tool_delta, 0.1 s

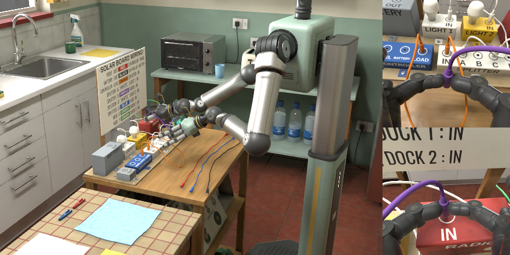R -221 826 2193, -82 37 44, 43 -11 90, 5, tips 0 -14 130, 23 78 145, 0 9 131, -23 78 145. L -88 807 1911, -81 51 30, 36 2 93, 5, tips 0 14 129, 23 -78 145, 0 -9 131, -23 -78 145. Base. Camera 947, 0 37 93, 100 -1 0

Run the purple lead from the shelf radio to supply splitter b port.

R496503502500499500495t500516489i500500500m500476482r500499501 L500501500500500500495t500494496i500501500m500509495r500500500 B500500500
